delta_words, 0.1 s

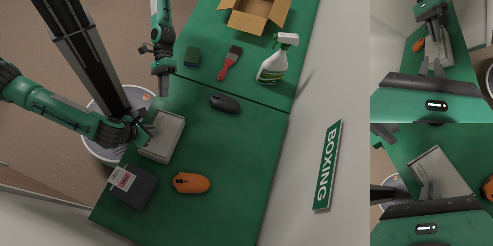R -123 788 340, 47 79 39, 68 -5 -73, 10. L -85 738 462, 0 45 -89, -58 73 37, 15. Base. Camera 874, -1 91 42, 100 1 0

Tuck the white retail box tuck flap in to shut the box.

R left 11 up 16 near 9 tipnear 7 cw 1 tipright 3 open 1 L right 3 up 2 near 6 tipaway 3 tipleft 4 close 3 B500500500
